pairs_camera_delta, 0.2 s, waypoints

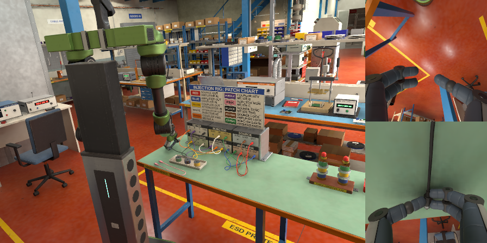R -95 210 1970, -13 86 49, -65 30 -69, 4, tips 0 -8 125, 12 13 129, -12 13 131. L -501 134 1888, 6 82 57, -99 11 -5, 27, tips 0 23 129, 12 -21 131, -12 -21 131. Base. Camera 838, -9 -94 -33

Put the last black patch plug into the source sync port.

R: position x=+0 y=-6 z=-3 rotation rx=+0.0 ry=+0.0 rz=+0.1 grip=-4 thumb thumb_x=+0 thumb_y=+18 thumb_z=-13 index index_x=+0 index_y=-16 index_z=-10 middle middle_x=+0 middle_y=-18 middle_z=-12 | L: position x=+0 y=+0 z=+0 grip=-1 thumb thumb_x=+0 thumb_y=+0 thumb_z=+0 index index_x=+0 index_y=+0 index_z=+0 middle middle_x=+0 middle_y=+0 middle_z=+0 | base forward=+0 left=+0 turn_left=+0.0
